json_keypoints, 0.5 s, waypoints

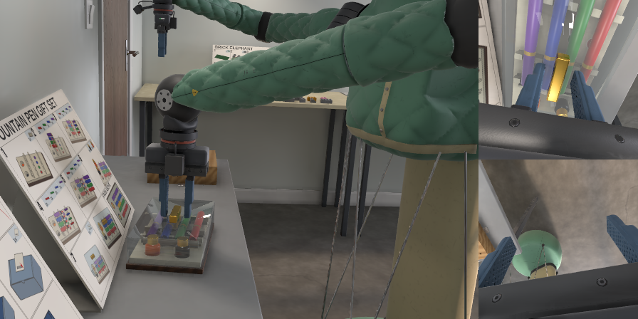R 551 -633 305, 0 0 -100, -34 -94 0, 110. L 779 214 72, 2 3 -100, -89 46 0, 33. Camera 1089 1123 422, -42 -87 -25, -91 42 5
{"right": {"points": [550.7, -632.9, 425.0, 573.1, -571.7, 305.1, 528.8, -693.9, 304.9]}, "left": {"points": [776.7, 210.5, 191.5, 755.3, 226.1, 71.5, 802.1, 202.2, 71.6]}}

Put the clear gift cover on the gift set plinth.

{"right": {"points": [550.9, -632.8, 424.8, 573.2, -571.6, 304.9, 528.9, -693.8, 304.8]}, "left": {"points": [777.8, 211.8, 205.0, 755.7, 226.1, 85.0, 802.4, 202.1, 85.0]}}
